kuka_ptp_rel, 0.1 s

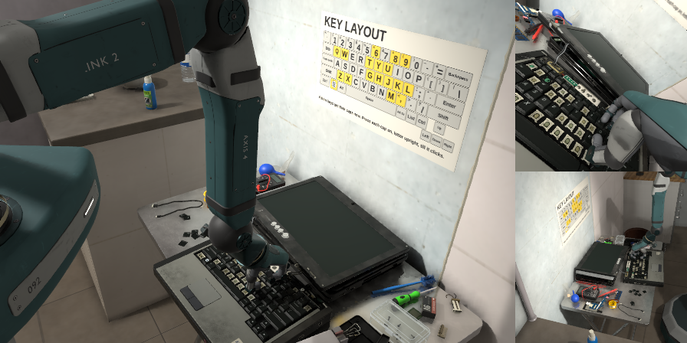R joints -44 73 111 -36 6, 372 329 31, -9 0 -100, 77 63 -8, 15, tips 17 26 106, 17 68 108, 7 43 74. Torso joints 753. Base. Camera 387 -313 695, -4 86 -51, 100 5 0

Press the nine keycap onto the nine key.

PTP_REL {A1 -0.01, A2 0.17, A3 -0.13, A4 -0.04, A5 0.01}
